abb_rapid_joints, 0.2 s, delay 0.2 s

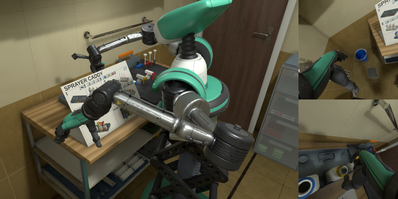R joints 107 33 -108 84 68 -97 119, 588 -222 140, -1 0 -100, 37 -93 0, 28, tips 15 17 107, 17 76 108, 6 45 64, -10 42 58, -22 41 52. L joints 90 131 -62 133 105 -66 7, 302 439 282, -1 0 -100, -100 0 1, 96, tips 15 12 123, 21 -106 124, 4 -106 125, -12 -107 122, -28 -104 102. Torso joints 243. Base. Camera -43 959 797, 21 -83 -52, -96 -27 4
T_ROB_R: MoveAbsJ [107.3,32.8,-108.3,84.3,67.8,-96.7,119.0], vmax, fine, tool0;
T_ROB_R: g_MoveTo 28.3;
T_ROB_R: Set_thumb [15.3,17.1,106.7];
T_ROB_R: Set_index [16.7,76.0,107.6];
T_ROB_R: Set_middle [6.3,44.7,64.1];
T_ROB_R: Set_ring [-9.9,41.6,57.9];
T_ROB_R: Set_little [-21.8,41.3,52.0];
T_ROB_L: MoveAbsJ [89.8,130.5,-61.8,133.5,105.3,-66.2,6.5], vmax, fine, tool0;
T_ROB_L: g_MoveTo 96.0;
T_ROB_L: Set_thumb [15.1,12.0,123.1];
T_ROB_L: Set_index [21.1,-105.7,124.2];
T_ROB_L: Set_middle [4.0,-106.2,125.3];
T_ROB_L: Set_ring [-12.5,-106.9,121.5];
T_ROB_L: Set_little [-28.1,-104.4,102.2];
Set_torso [243.0];
Set_base [0.0,0.0,0.0];

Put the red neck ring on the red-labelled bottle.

T_ROB_R: MoveAbsJ [111.2,47.1,-111.9,95.0,67.4,-98.4,121.8], vmax, fine, tool0;
T_ROB_R: g_MoveTo 30.9;
T_ROB_R: Set_thumb [16.1,15.1,107.5];
T_ROB_R: Set_index [15.7,78.0,107.6];
T_ROB_R: Set_middle [6.3,43.7,73.8];
T_ROB_R: Set_ring [-9.9,40.6,61.9];
T_ROB_R: Set_little [-20.7,39.6,58.7];
T_ROB_L: MoveAbsJ [89.7,130.6,-62.2,133.5,105.2,-66.0,6.4], vmax, fine, tool0;
Set_torso [244.3];
